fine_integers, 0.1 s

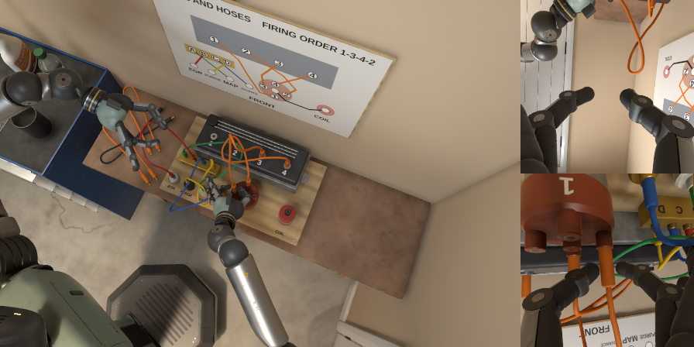R 616 26 150, 61 48 -63, -60 80 3, 17, tips 0 -18 143, 23 82 143, 0 17 146, -23 86 142. L 545 196 446, 34 -84 -42, 93 38 -1, 27, tips 0 23 145, 23 -100 132, 0 -22 146, -23 -102 130. Base. Camera 459 -249 1309, 21 21 -96, 70 -72 0
61610,2634,14984,-7001,21732,3723,1667,0,-1764,14302,2303,8188,14312,0,1673,14553,-2303,8589,14204,54452,19619,44575,11588,17354,-7516,2679,0,2293,14481,2303,-9987,13161,0,-2156,14628,-2303,-10211,12969,0,0,0

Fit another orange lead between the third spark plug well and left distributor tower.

61624,2624,14951,-6999,21730,3712,2857,0,-2364,14503,2303,9588,13512,0,2173,14654,-2303,9789,13304,54443,19629,44569,11601,17356,-7500,2662,0,2331,14489,2303,-10341,12812,0,-2213,14625,-2303,-10255,12955,-6,-1,2
